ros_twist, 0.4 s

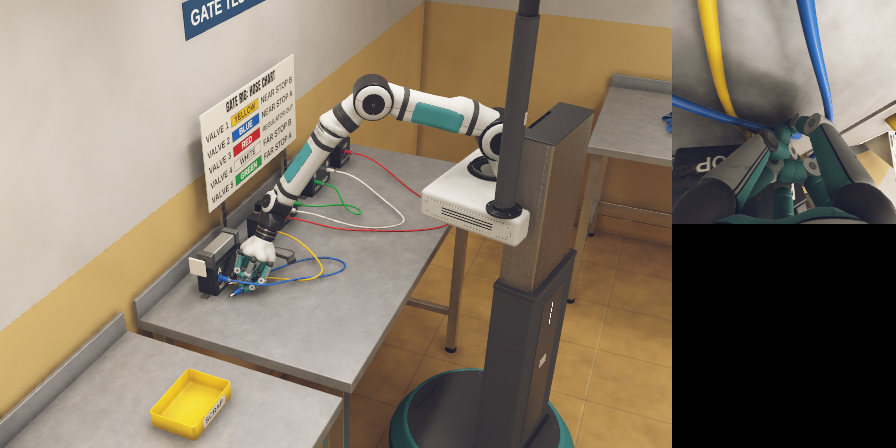R 547 507 864, 7 54 -84, 11 83 54, 25, tips 0 25 105, 8 0 143, -16 -19 78, 4 -10 124, -10 2 144. Base. Camera -715 1765 2131, 51 -69 -52, -80 -60 0

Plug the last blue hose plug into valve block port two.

twist: {linear: {x: -0.007, y: -0.020, z: 0.026}, angular: {x: 0.00, y: 0.00, z: -0.01}}
gripper: {position: 0.031}
thumb: {thumb_x: 0.000, thumb_y: 0.000, thumb_z: 0.000}
index: {index_x: 0.000, index_y: 0.000, index_z: 0.000}
middle: {middle_x: 0.000, middle_y: 0.000, middle_z: 0.000}
ring: {ring_x: 0.000, ring_y: 0.000, ring_z: 0.000}
little: {little_x: 0.000, little_y: 0.001, little_z: -0.003}
cmd_vel: {linear: {x: 0.000, y: 0.000}, angular: {z: 0.000}}
